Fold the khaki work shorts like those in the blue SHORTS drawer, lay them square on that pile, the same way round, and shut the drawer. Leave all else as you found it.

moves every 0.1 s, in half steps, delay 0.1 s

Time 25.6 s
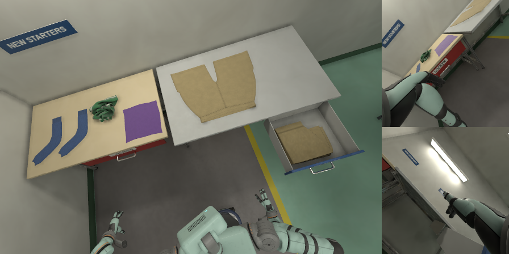C567 R566823265478549584487413547000t554580567i519568588m504571593e625767200 L370762226501600500527500404081t513510603i518411604m503410605e378749137

hold
hold
hold
hold
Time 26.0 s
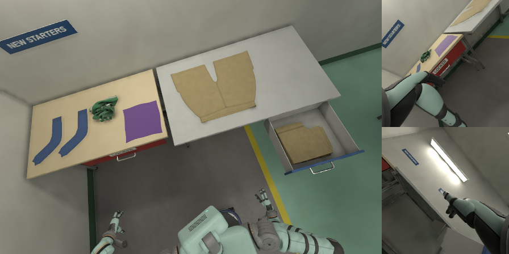C567 R567823265478549584487413548000t554580567i519568588m504571593e625767199 L370761226500600500527500404081t513510603i518411604m503410605e377749137

hold
hold
hold
Rt507491506i500502506m500501502
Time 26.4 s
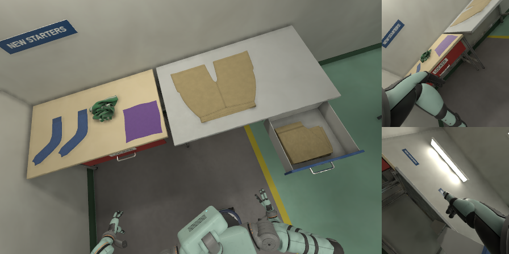C567 R567823265478549584487413548000t554580567i519568588m504571593e625767199 L370762226500600500527500404081t513510603i518411604m503410605e377749137

Rt509466522i499509514m500505506
Rt493440534i499518514m500509508
Rt461424531i499515509m499515509
Rt456441517m499510505
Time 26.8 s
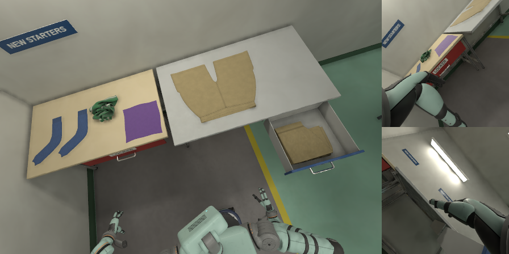C567 R567823265478549584487413548043t552527600i518585604m504581602e625767199 L370762226500600500527500404081t513510603i518411604m503410605e377749137

Rt464466504
Rt484482497i500502500m500504501
Rt494491498
Rt495495499m500503501
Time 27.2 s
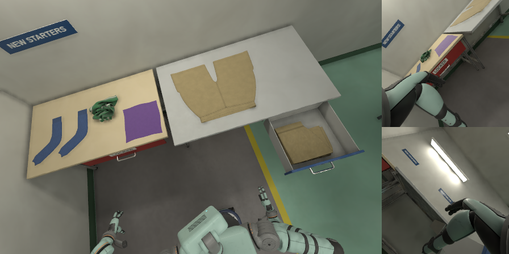C567 R567823265478549584487413548081t517491604i518589604m503589605e625767199 L370762226500600500527500404081t513510603i518411604m503410605e377749137

R500498500
R495500502500498500500
R487502510500496500500
R477506518502492501500
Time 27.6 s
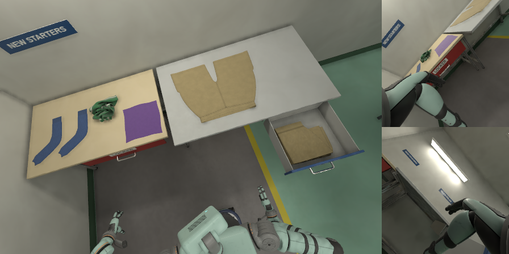C567 R566824265477549584486413547081t513490603i518589604m503590605e625768200 L370762226500600500527500404081t513510603i518411604m503410605e377749137

R464508528502486501500e494534515
R453510536502484501500e495538517
R442510542503480499500e491546529
R431510548501476498500e488550541
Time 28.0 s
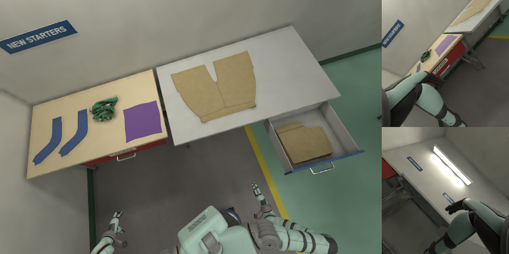C567 R554827274467547582481412543081t513490603i518589604m503590605e623778205 L370762226500600500527500404081t513510603i518411604m503410605e377749137

R418508556501472498500e485554553
R407502562501468498500e479558561
R395498563502466496500e473560571
R385490561501462494500e466558581
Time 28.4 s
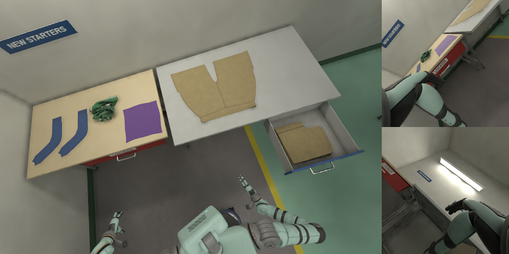C567 R533828287451547573470412536081t513490603i518589604m503590605e618792217 L370762226500600500527500404081t513510603i518411604m503410605e377749137

R377478561501458492500e460552594
R371470559502456490500e451544605
R367458553504456486500e443534615
R365446543505454483500e434522619
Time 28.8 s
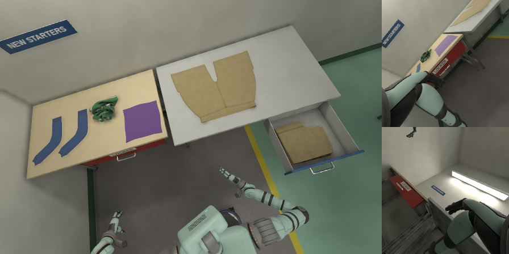C567 R503823300434550556454414522081t513490603i518589604m503590605e607802239 L370762226500600500527500404081t513510603i518411604m503410605e377749137

R365434532507452479500
R369428523507454475500
R369430505500454476500
R365434484487452479500e392468620
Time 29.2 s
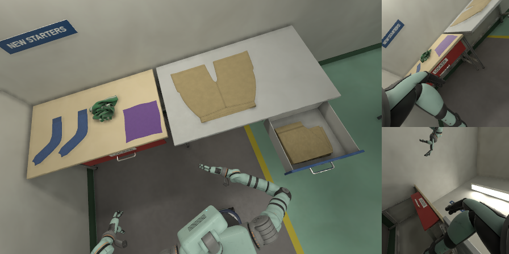C567 R473810304427560533436423499081t513490603i518589604m503590605e588802266 L370762226500600500527500404081t513510603i518411604m503410605e377749137

R368436461482452477500e380460607
R377430441484450473500e377442599
R393428426490448469500e376426587
R411428415496448465500e379414571
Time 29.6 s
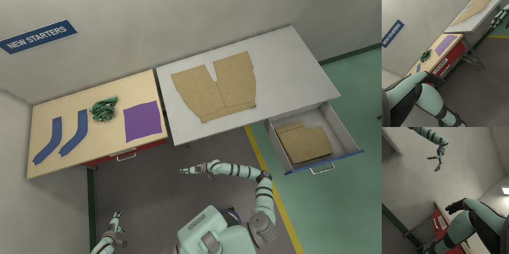C567 R449798295433574503427434484081t513490603i518589604m503590605e569795283 L370762226500600500527500404081t513510603i518411604m503410605e377749137

R432430413501452463500
R449436412507456464500
R465444417512458464500
R479450425514464464500
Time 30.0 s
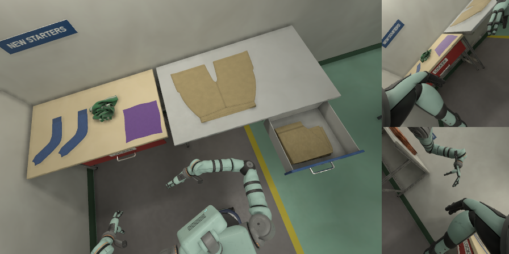C567 R434784273462591485422460452081t513490603i518589604m503590605e538769296 L370762226500600500527500404081t513510603i518411604m503410605e377749137

R488454433515468465500
R497460442516474470500
R502466451516478474500
R504472460517482477500
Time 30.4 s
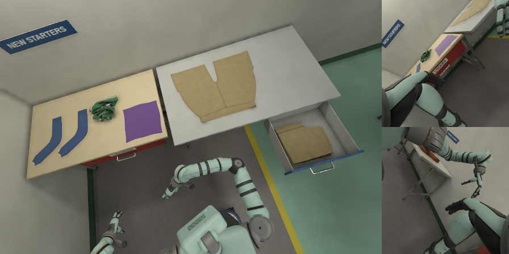C567 R433776260488599491428485432081t513490603i518589604m503590605e523751295 L370762226500600500527500404081t513510603i518411604m503410605e377749137

R505476469514486482500
R503482477510490487500
R505486485506494492500
R504492491504496495500
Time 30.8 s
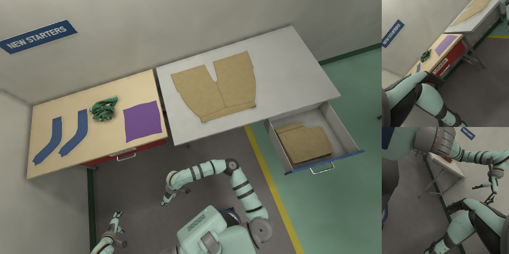C567 R434773255499600499433499426081t513490603i518589604m503590605e517743292 L370762226500600500527500404081t513510603i518411604m503410605e377749137

hold
hold
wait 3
R504498500
hold
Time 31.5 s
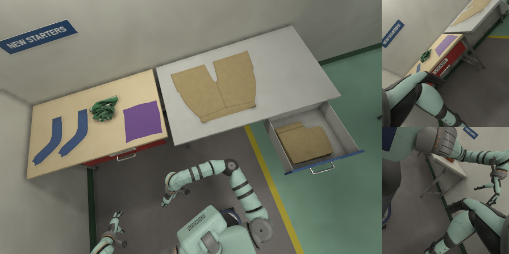C567 R434773255500600500433500425081t513490603i518589604m503590605e517742292 L370762226500600500527500404081t513510603i518411604m503410605e377749137

hold
hold
B503501497
B509504489
B517508480
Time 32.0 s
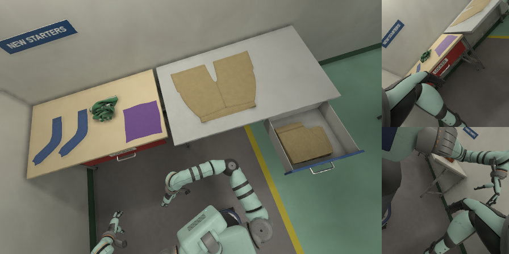C567 R435773256500600500433500426081t513490603i518589604m503590605e518742293 L370761227500600500526500403081t513510603i518411604m503410605e376749140

B525511471
B532514462
B540517454
B546519447
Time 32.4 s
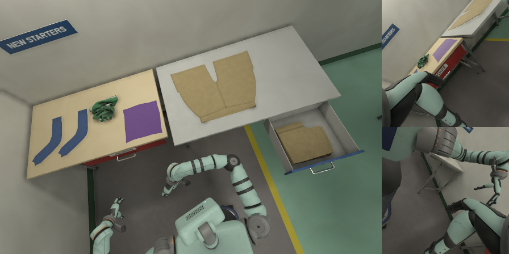C567 R435773273500600500426500433081t513490603i518589604m503590605e522742303 L368762251500600500516500401081t513510603i518411604m503410605e363749167

B551521440
B556523435
B559524432
B562524429
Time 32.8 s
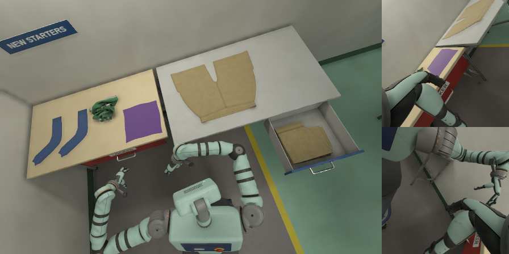C567 R440773305500600500414500448081t513490603i518589604m503590605e532742318 L370762296500600500497500400081t513510603i518411604m503410605e349749216

R503496497 B564525427
B563525426
B562524427
B560523431
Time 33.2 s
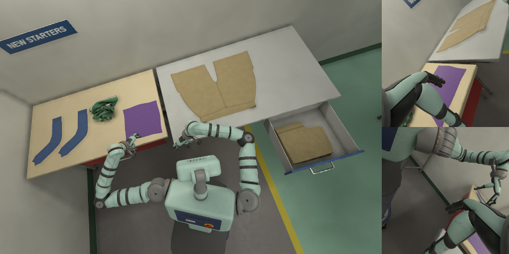C567 R454773341500600500405500469081t513490603i518589604m503590605e547742332 L384762348500600499475500403081t513510603i518411604m503410605e346749274

B557523434
B553522439
B548519445
B541517452
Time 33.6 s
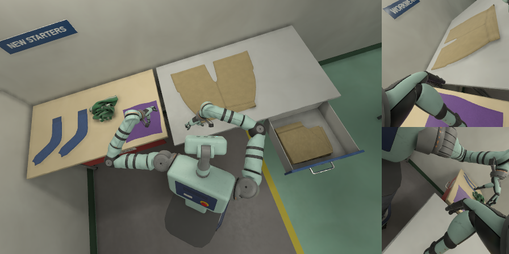C567 R471773366500600500401500486081t513490603i518589604m503590605e558742340 L403762385500600499458500409081t513510603i518411604m503410605e351749312

B534515459
B528512468
B520508477
B511505487
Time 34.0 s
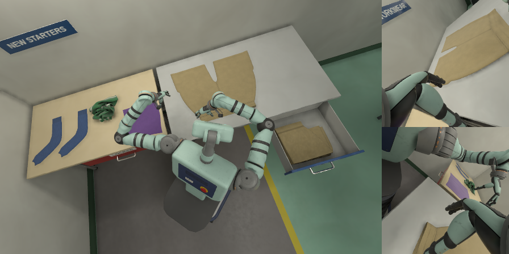C567 R486773382500600500400500499081t513490603i518589604m503590605e569742345 L421762410500600500447500415081t513510603i518411604m503410605e360749344

hold
hold
hold
hold
